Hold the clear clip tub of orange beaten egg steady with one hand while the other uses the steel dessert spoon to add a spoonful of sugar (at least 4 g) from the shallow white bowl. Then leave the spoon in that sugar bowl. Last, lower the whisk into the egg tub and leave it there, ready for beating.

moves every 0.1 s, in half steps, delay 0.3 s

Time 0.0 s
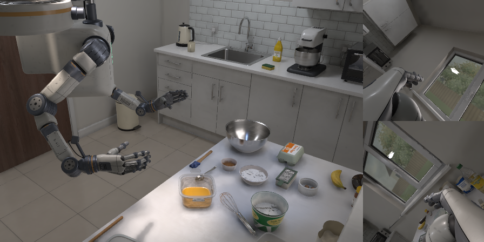C527 R460649492571494570570492429096t515488623i521606624m504606625r487607622l472604602e373620518 L496656625568484429440543433096t515512623i521394624m504394625r487393622l472396602e395641651

hold
Lm500502500
Li498500500m500519499r500511501l500502501
Li496500500m500544485r500542494l502524507
Li495500500m502555462r502563467l506554496
Lm502540456r503550448l507561468
Li498500500l505538455
Ll501511465
Lm500501494l500500486
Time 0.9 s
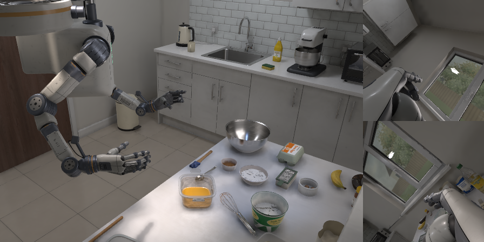C527 R460649492571494570570492429096t515488623i521606624m504606625r487607622l472604602e373620518 L496656625568484429440543433076t515512623i517395624m505448599r488450602l476438605e395641651

Lm500500495r500500495l501500495
Ll501499497
Ri501500500r500489501l500498501 Lr500500498l501500498
Ri502500500m501500500r500458494l502476507 Lr500500499l500499499
Ri502500500m502500500r502437467l506446496
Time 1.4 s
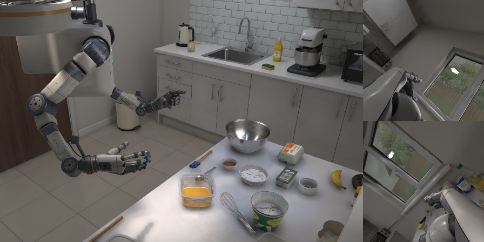C527 R460649492571494570570492429096t515488623i521606624m504606625r487607622l472604602e373620518 L496656625568484429440543433072t515512623i515395624m506457575r490460568l479462562e395641651

Rm502500500r503450448l507439468
Rl505462455
Rl501489465
Rl500500486
Rr500501495l501500495
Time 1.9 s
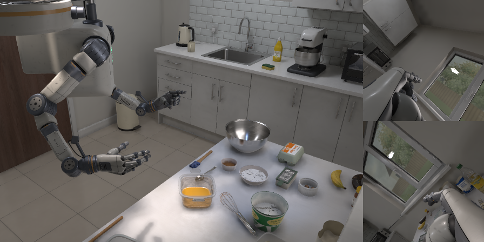C527 R460649492571494570570492429096t515488623i523606624m506606625r490540580l478541586e373620518 L496656625568484429440543433072t515512623i515395624m506457574r490460566l479461560e395641651

Rl501501497 L502500499
Rl500501497 L507500501501498502500
Rr500500499l500501499 L516502501503498505500
L528502503505496506500
L540504501507494510500e521504501
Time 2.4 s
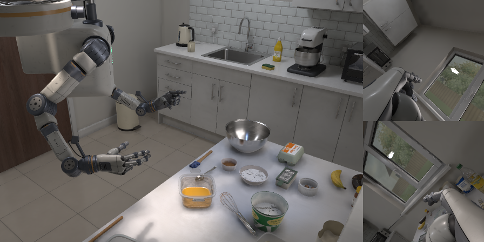C527 R460649492571494570570492429096t515488623i523606624m506606625r490541567l479538561e373620518 L496656625568484429440543433072t515512623i515395624m506457574r490460566l479461560e395641651

L549506501509492514500e526504503
L555506501511494515500e528504503
L564504499513494518500e534504502
L568504495514494520500e538502500
L570502489515498524500e542500500
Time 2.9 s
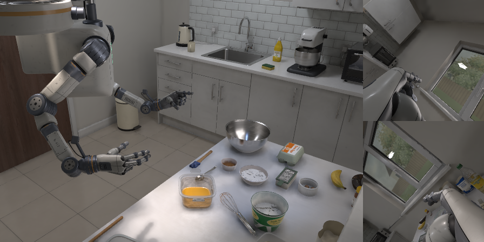C527 R460649492571494570570492429096t515488623i523606624m506606625r490540566l479539560e373620518 L506657626573495432439542432072t515512623i515394624m506457574r490460566l479461560e399642651

L570502485516500526500e544500499
L566498480519504526500e547500500
L562496471520510528500e549498501
L555492466522516527500
L547488458523520527500
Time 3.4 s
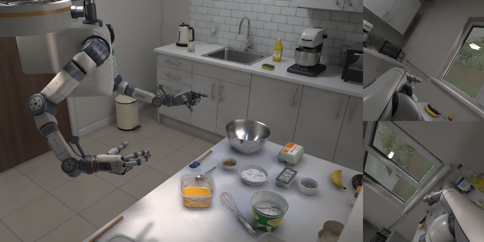C527 R460649492571494570570492429096t515488623i523606624m506606625r490540566l479539560e373620518 L525659623573519434432538437072t515512623i515394624m506457574r490460566l479461560e410643652

L535482453523524527500e554488497
L525476444524532524500e555486499
L513472443527538520500e555482501
L503464446530542517500e557478504
L497454455535544513500e560470510
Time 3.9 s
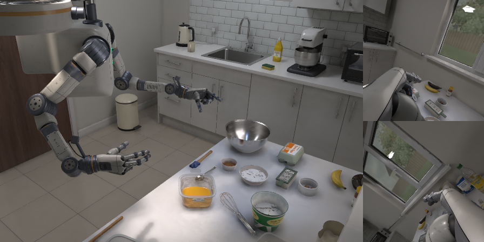C527 R460649492571494570570492429096t515488623i523606624m506606625r490540566l479539560e373620518 L537657612552549430414530458072t515512623i515394624m506457574r490460566l479461560e425641652

L494448468539544508500e563464513
L489448481540542506500e560460514
L484450490539542504500e555458514
L479452497539540504500e551458514
L476452505538538502500e545458512
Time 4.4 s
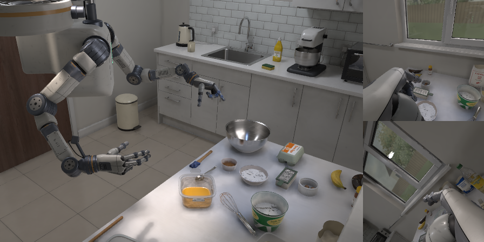C527 R460649492571494570570492429096t515488623i523606624m506606625r490540566l479539560e373620518 L536646600517575436403525503072t515512623i515394624m506457574r490460566l479461560e441634653

L474458510534534502500e538460511
L475460512532530503500e535462508
L475466514529526502500e529466506
L478470515525524502500
L483476515519518502500
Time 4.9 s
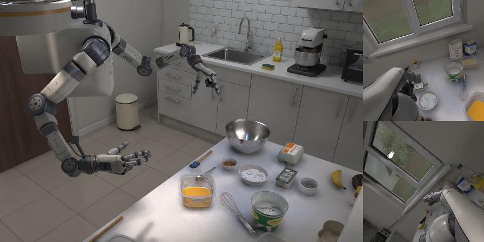C527 R460649492571494570570492429096t515488623i523606624m506606625r490540566l479539560e373620518 L529634601498593464411515543072t515512623i515394624m506457574r490460566l479461560e454623657

L488482512514514502500
L493488508510510502500
L495494504
hold
L500500500500500500500
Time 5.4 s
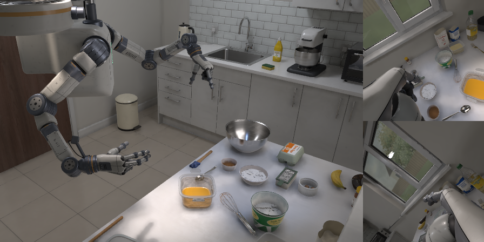C527 R460649492571494570570492429096t515488623i523606624m506606625r490540566l479539560e373620518 L524628605492598483420504560072t515512623i515394624m506457574r490460566l479461560e460615659

hold
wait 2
R504498500499500498500
R512494501496500495500
R521490503492500493500e508504494
R531484505487500491500e511506490
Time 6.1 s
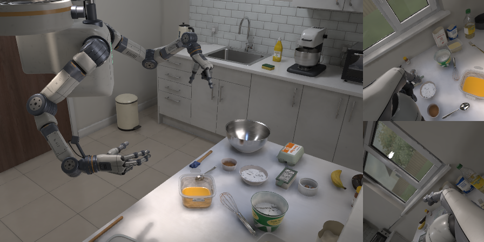C527 R460649492571494570570492429096t515488623i523606624m506606625r490540566l479539560e373620518 L524627606491598484421503561072t515512623i515394624m506457574r490460566l479461560e460614659

R541478507484500485500e516508488
R550472508481502482500e522510485
R558466511478504481500e526512484
R564460514475504479500e529514482
R568454517473504475500e532514479
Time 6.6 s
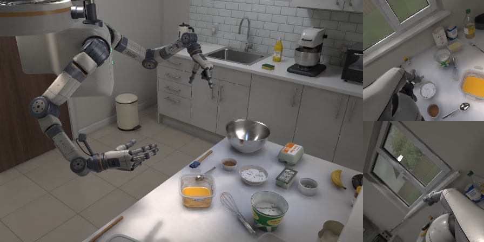C527 R468644493571495571568478430096t515488623i523606624m506606625r490540566l479539560e376622516 L524627606491598484421503561072t515512623i515394624m506457574r490460566l479461560e460614659

R571446520471506471500e537514476
R575438523469508470500e542514476
R576432526469510470500e544512477
R577424533469512470500e550508475
R574420536466514470500e552506474
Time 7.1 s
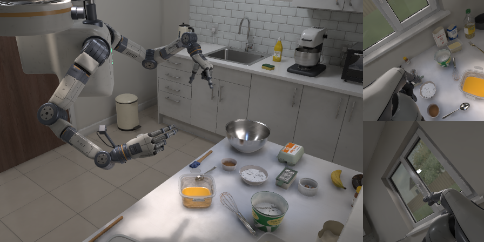C527 R486632497573496569557447437096t515488623i523606624m506606625r490540566l479539560e385625510 L524627606491598484421503561072t515512623i515394624m506457574r490460566l479461560e460614659

R571414540466516470500e554504473
R567408544466516470500e557500471
R560406547464516470500e557496471
R555406552464518470500e558492473
R549402557464520470500e560486472
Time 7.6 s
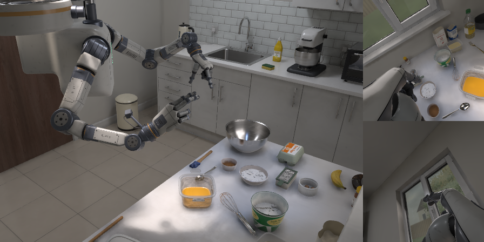C527 R507610506579495561530417454096t515488623i523606624m506606625r490540566l479539560e399627503 L524627606491598484421503561072t515512623i515394624m506457574r490460566l479461560e460614659

R539402561462520471500e557482471
R530406563461520474500e555478472
R521410563460520475500e552472474
R516410559458522480500e548462471
R512422530462522498500e530458469
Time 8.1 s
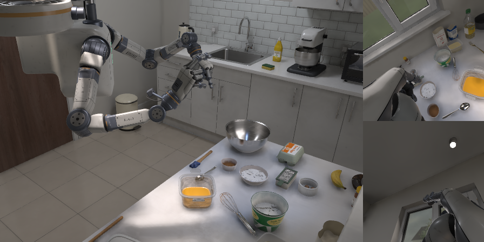C527 R521584521587492549500401483096t515488623i523606624m506606625r490540566l479539560e415624495 L524628606491598484421503561072t515512623i515394624m506457574r490460566l479461560e460614659

R507440497473520517500e506460471
R502458477483520525500e493462475
R497472475488518530500e490464478
R494480477488518532500e489468481
R490486478489518529500e492468484
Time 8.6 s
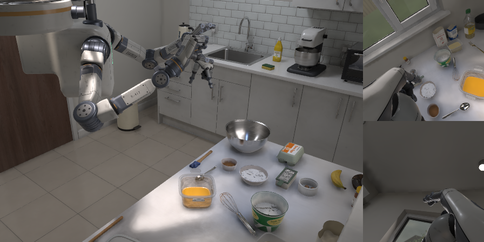C527 R525563528594504534499401516096t515488623i523606624m506606625r490540566l479539560e424614487 L524627606491598484421503561072t515512623i515394624m506457574r490460566l479461560e460614659

R487492482490518531500
R490512489492514535500
R499542498495508542500e505476491
R507572506497502550500e513482494
R505588511495498555500e515484495
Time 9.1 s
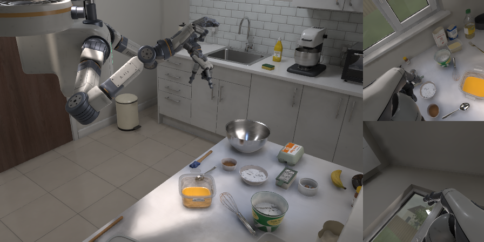C527 R522560522592534517530408524096t515488623i523606624m506606625r490540566l479539560e422605481 L524627606491598484421503561072t515512623i515394624m506457574r490460566l479461560e460614659

R495590513493494556500e515482495
R483582517492492550500e511484495
R476572515492490545500e509486496
R473562513493490541500e510486498
R472552511493490536500e510486498
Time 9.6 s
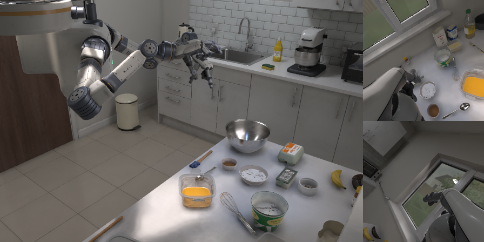C527 R521582524566574515569433528096t515488623i523606624m506606625r490540566l479539560e424599479 L524627606491598484421503561072t515512623i515394624m506457574r490460566l479461560e460614659

R474542510495490531500e507488497
R477532506494490525500e505490497
R480524505495492518500
R486516502497496512500
R492510502497498508500
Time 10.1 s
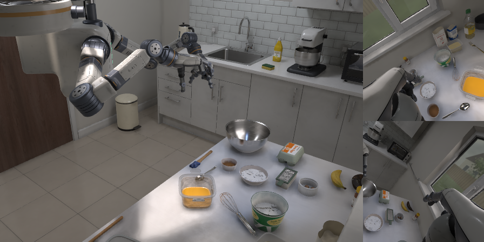C527 R513598528536592515584461539096t515488623i523606624m506606625r490540566l479539560e427596479 L524627606491598484421503561072t515512623i515394624m506457574r490460566l479461560e460614659

hold
hold
hold
R504498503t500511501i500485501m500488500 L505500496t500489501i500511501
R508498507 L510498489
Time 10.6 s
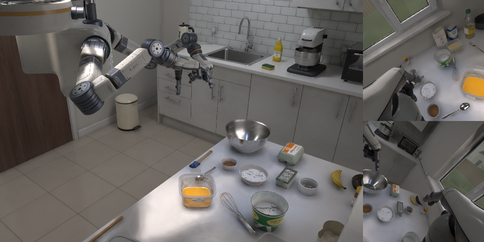C527 R510601528528595513585469542096t515488623i523606624m506606625r490540566l479539560e427595478 L524627606491598484421503561072t515512623i515394624m506457574r490460566l479461560e460614659

R517498512t500514501i501488500m500488500 L519498478502502499500t500487501i500513500
R524496518502500499500t500512500i501489500m500488500 L526498470t500490497i500513489
R527496520t500512500i500488500m500488500 L531496468500502500500t500489490i500514484
R526496519t500512500i500488500m500488500 L530496469t501487483i501511485e522474481
R520498515t500511500i500495500m500488500 L522496476i501510492e517478490
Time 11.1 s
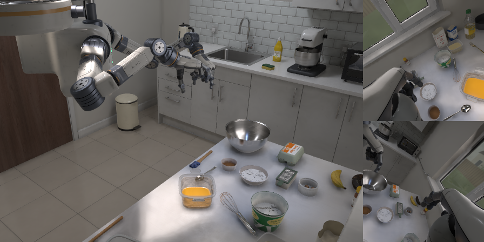C527 R513601530528595513585469542075t515501624i524590625m506593625r490540566l479539560e428591478 L526627602491598485422502562051t515499624i515409625m506457574r490460566l479461560e462613657

R513498509t500508500i500495500m500495500 L514498487t501489491i501510497
Rt500502500m500495500 L506498493t500490497i501511500
R501500502t500498500i500499500m500499500 L503500496t501489499i501505500
Rt500506499i500496499m500495499r500500499l500500499
Rt500502500i500499500m500499500r500499500 Lt500499499i501505498m500500499r500499499l500500499
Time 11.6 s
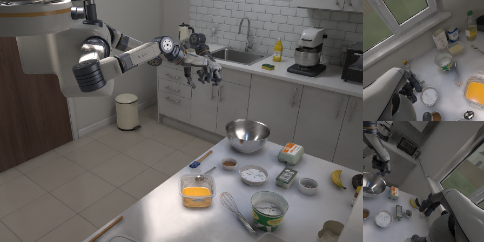C527 R518600534528595514585469542044t515518624i524576626m506576625r490540566l479539560e432576477 L532626596491598485422502562023t517481607i517430607m506457574r490460566l479461560e467607651

Rt500508499i500496499m500496499r500500499 L500500500500502500500t500502500i500502500m501500500r500499500
R500502500t500499500i500501500m500501500r500500501 L500504500t500499500m500500501
R500508500l500500501e500508500 L500510500t501497500e498510501
R500518500e500518500 L498518501t500494498i501507498m500500499r500500499e499518503
R500524500e500524500 L498524501t500498500i500501500m500499500r500501500e501524502
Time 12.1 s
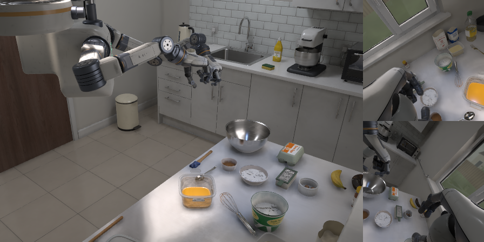C527 R518600534528595514585469542035t515522624i524572625m506572625r490540566l479539559e432576477 L533627596491598485422502563013t517474606i518436607m506457574r490459566l479461559e467607651

R500530500r500500499e500530500 L500528500i500499500e500530500
R500536500e500536500 L500534500t500501501m500500501l500500501e500536500
R500542500e500542500 L500542500e500542500
R500546500e500546500 L500548500e498546501
R500552500e500550500 L500554500e497548499
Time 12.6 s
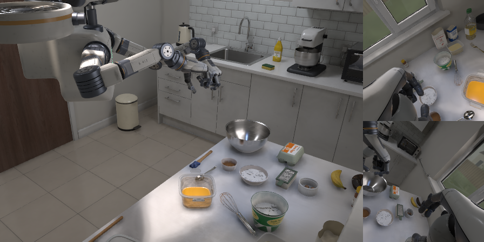C527 R518606534528595514585469542039t515520624i524574625m506574625r490540566l479539560e432581477 L532633596491598485422502563009t517470606i518436607m506456574r490460566l479461559e467612651

R500550500e500546500 L500550500e497546499
R500542500e500542500 L500542500e500542500
R500542500e500542500 L500540500e500542500
R500542500e500542500 L500542500e500542500
R500540500e500540500 L500540500e500540500
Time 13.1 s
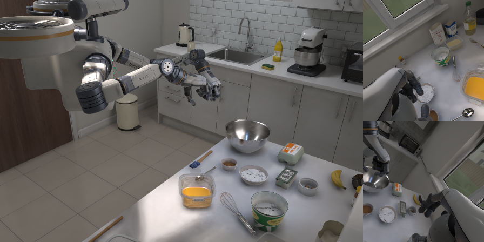C527 R518619534528595514585469542039t515520624i524574625m506574625r490540566l479539560e431593477 L532646596491598485422502563010t517470606i518436607m506457574r490460566l479461560e467625651

R500540500e500538500 L500540500e500538500
R500538500e500538500 L500538500e500538500
R500538500e500538500 L500538500e500538500
R500538500e500538500 L500536500e500538500
R500538500e500538500 L500538500e500540500
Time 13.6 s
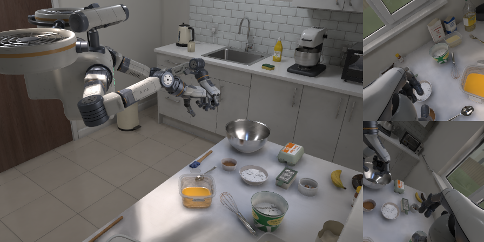C527 R518630534528595514585469542039t515520624i524574625m506574625r490540566l479539560e431604477 L532657596491598485422502563010t517470606i518436607m506457574r490460566l479461560e467636651

R500538500e500538500 L500538500e500540500
R499540498e500540500 L500538500e500540500
R500538500e500540500 L502538499e500540500
R500544500e500542500 L500544500e500542500
R500542500e500542500 L500544500e498542501
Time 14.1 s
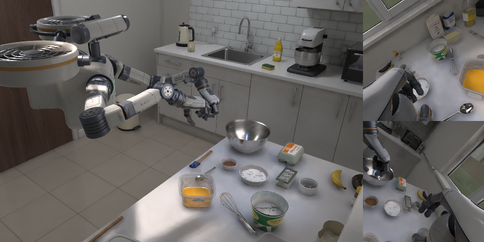C527 R518641534528595514585469542039t515520624i524574625m506574625r490540566l479539560e431615477 L532667596491598485422502563010t517470606i518436607m506457574r490460566l479461560e467646651

R500540500e500540500 L500542500e498540501
R500534500e500536500 L500536500e501538502
R500540500e500540500 L500538500e501540502
R500546500e500544500 L500544500e500544500
R500544500e500544500 L500544500e500544500
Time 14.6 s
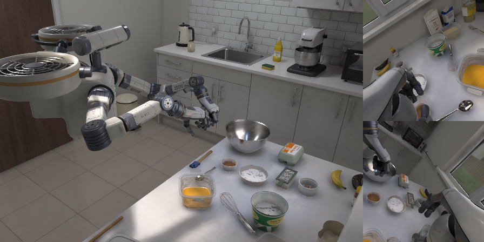C527 R518652534528595514585468542039t515520624i524574625m506574625r490540566l479539560e431626477 L532678596491598485422502563010t517470606i518436607m506457574r490460566l479461560e467657651

R500542500e500542500 L500542500e500544500
R500544500e500544500 L500542500e500544500
R500544500e500544500 L500544500e500546500
R500544500e500546500 L500546500e500546500
R500546500e500546500 L500544500e500544500
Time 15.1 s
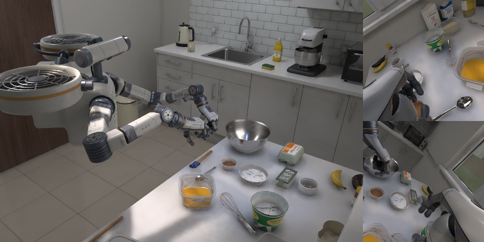C527 R518663534528595514585469542039t515520624i524574625m506574625r490540566l479539560e431637477 L532690596491598485422502563010t517470606i518436607m506457574r490460566l479461560e467668651

R500544500e500546500 L500546500e500544500
R500544500e500544500 L500546500e500544500
R500544500e500542500 L500544500e500544500
R500544500e500544500 L500544500e500544500
R500542500e500544500 L500542500e500544500
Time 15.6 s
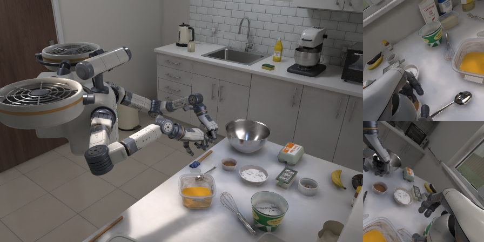C527 R518675534528595514585469542039t515520624i524574625m506574625r490540566l479539560e431649477 L532702596491598485422502563010t517470606i518436607m506457574r490460566l479461560e467681651

R500544500e500544500 L500542500e500544500
R500544500e500544500 L500542500e500544500
R500540500e500542500 L500540500e500542500
R500532500e500536500 L500532500e502538499
R500526500e500528500 L500526500e502530499
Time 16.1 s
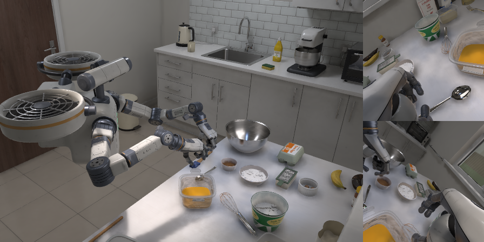C527 R518687534528595514585469542039t515520624i524574625m506574625r490540566l479539560e431661477 L532714596491598485422502563010t517470606i518436607m506457574r490460566l479461560e467693651

R500518500e500520500 L500518500e501520502
R500510500 L500512500e501512502
R500506500
hold
hold
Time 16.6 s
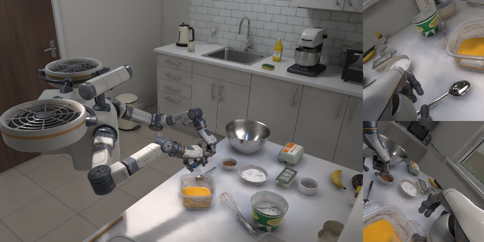C527 R518694534528595514585469542039t515520624i524574625m506574625r490540566l479539560e432670477 L532721596491598485422502563010t517470606i518436607m506457574r490460566l479461560e467701651

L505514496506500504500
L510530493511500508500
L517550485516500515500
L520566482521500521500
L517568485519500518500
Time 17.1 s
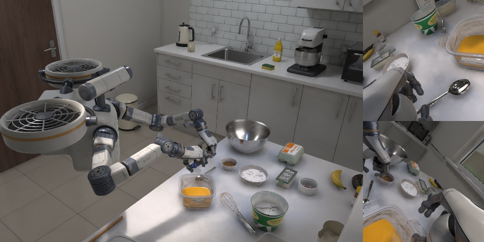C527 R518695534528595514585469542039t515520624i524574625m506574625r490540566l479539560e432671477 L533723596489599488422499563010t517470606i518436607m506457574r490460566l479461560e468702650

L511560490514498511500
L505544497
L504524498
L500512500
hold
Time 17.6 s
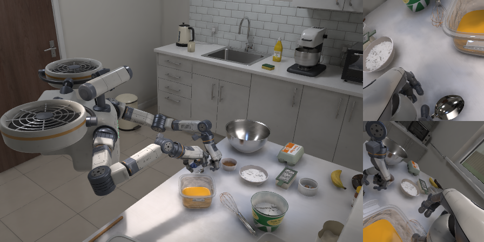C527 R518695534528595514585469542039t515520624i524574625m506574625r490540566l479539560e432671477 L536739593474597502424478561010t517470606i518436607m506457574r490460566l479461560e472696637

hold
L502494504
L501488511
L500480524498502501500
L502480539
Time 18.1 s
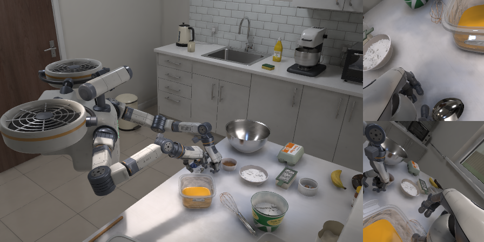C527 R518695534528595514585469542039t515520624i524574625m506574625r490540566l479539560e432671477 L536741593475597502424479561010t517470606i518436607m506457574r490460566l479461560e472697637

L505488553497502504500
L503500558497502504500
L501510550499502503500
L502518537498502501500
L502518519
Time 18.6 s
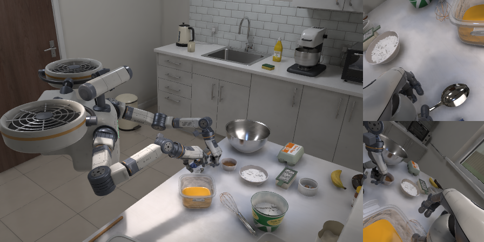C527 R518695534528595514585469542039t515520624i524574625m506574625r490540566l479539560e432671477 L537737602474596501425479562010t517470606i518436607m506457574r490460566l479461560e472696641

L501516506
L500508500
hold
hold
hold
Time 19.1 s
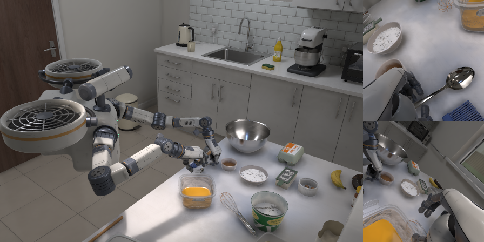C527 R518695534528595514585469542039t515520624i524574625m506574625r490540566l479539560e432671477 L537741609473596500425479563010t517470606i518436607m506457574r490460566l479461560e471697645

L499502498
L498504496500498500500
L497506495
L499508498500498500500
L500510500
L500510500
L499510498
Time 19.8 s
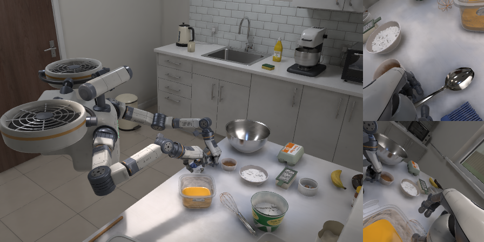C527 R518695534528595514585469542039t515520624i524574625m506574625r490540566l479539560e432671477 L537742608473596500425479562010t517470606i518436607m506457574r490460566l479461560e471698645

L500510500
L500510500
L498510501
L498500501
Li499499501
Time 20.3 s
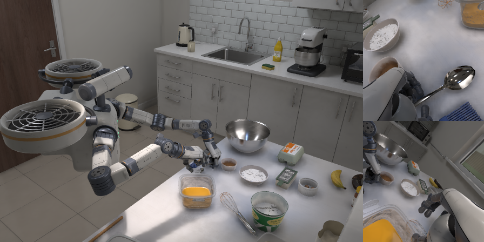C527 R518695534528595514585469542039t515520624i524574625m506574625r490540566l479539560e432671477 L537745608473596500424479562009t517470606i518436607m506457574r490460566l479461560e470699645

Li499499501
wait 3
Lt500495500i500505500
L500504500
Li501505500
L498504501501500502500i501505500
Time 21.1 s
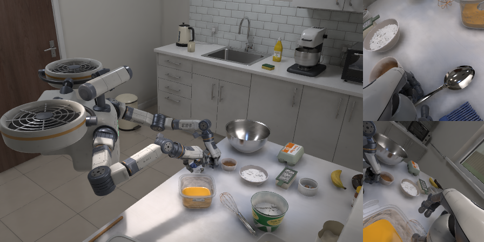C527 R518695534528595514585469542039t515520624i524574625m506574625r490540566l479539560e432671477 L537744608473596500424479562010t517470606i517435608m506457574r490460566l479461560e470699645

L498506501t500499500i501505500
Lt500503500i500505500
Lt500504500i500505500
Li500505500
Lt501496498i501503498l500500499
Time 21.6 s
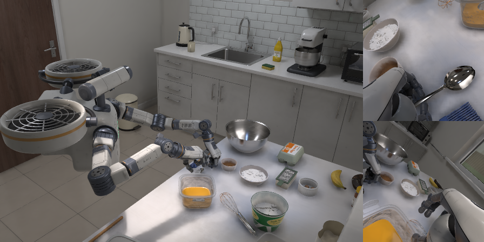C527 R518695534528595514585469542039t515520624i524574625m506574625r490540566l479539560e432671477 L537745608473596500424479562000t517465607i519443608m506457574r490460566l479461560e470699645

L499502503t501486494i502510493m500500497r500499498l500500498
L499490503t503479489i504515488r500500497l501500497
L501472502t502480488i503516488m500500497r500500497
L506448504t502486493i502512493m500500497r500500497l501499497
L510436511t502491496i502509496m500500497r500500497
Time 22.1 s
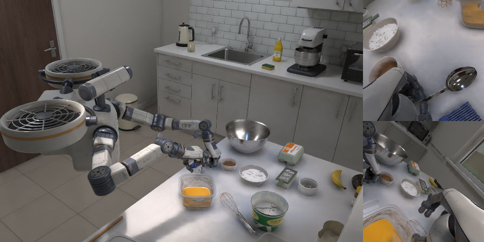C527 R518695534528595514585469542039t515520624i524574625m506574625r490540566l479539560e432671477 L537745608473596500425479562000t518463604i520450605m506457573r490460565l478461559e470699645

L510442513t502495498i501506498m500500497r500500497l500500498
L508456512t502494497i501506497m500500497r500500497l500500498
L504474505m500500497l500500498
Lt501491496i501508496m500500497r500499497l500499498
hold
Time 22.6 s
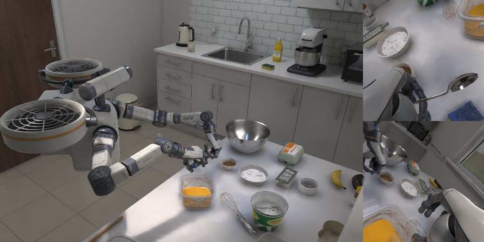C527 R518695534528595514585469542039t515520624i524574625m506574625r490540566l479539560e432671477 L539732611473596500425479562000t517462605i520450606m506457568r491460560l479460555e472693645

Lm500499498l500499498
Lt502490495i501509495m500499498r499499499
hold
hold
Lr500499499l500499500
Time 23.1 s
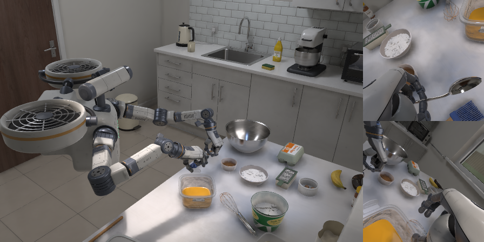C527 R518695534528595514585469542039t515520624i524574625m506574625r490540566l479539560e432671477 L539729611473596500425479562000t517462606i521450607m506456564r491459557l479459552e473691645

hold
hold
hold
hold
Re500500500
